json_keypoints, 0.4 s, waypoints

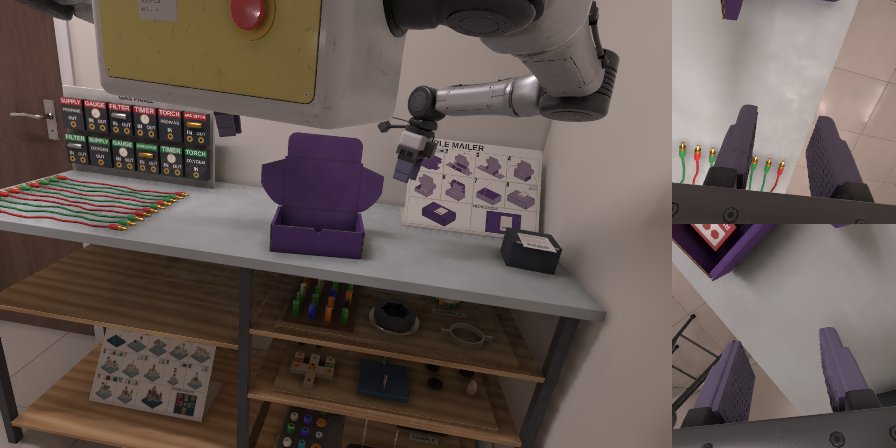R 548 -57 212, -4 14 -99, 100 -7 -5, 52. L 374 343 274, 7 -16 -98, -92 -39 0, 40. Base. Camera -395 -296 415, 86 38 -34, 43 -90 10
{"right": {"points": [552.9, -74.2, 330.6, 511.8, -54.9, 213.8, 583.4, -59.7, 209.9]}, "left": {"points": [365.3, 362.7, 392.4, 345.9, 331.6, 274.3, 401.2, 354.9, 274.3]}, "base": [0.0, 0.0, 0.000]}

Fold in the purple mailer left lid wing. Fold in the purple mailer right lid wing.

{"right": {"points": [577.8, -50.5, 343.9, 537.9, -40.1, 226.5, 601.9, -24.5, 224.6]}, "left": {"points": [424.3, 344.5, 371.6, 404.7, 311.9, 253.9, 459.1, 337.5, 253.1]}}
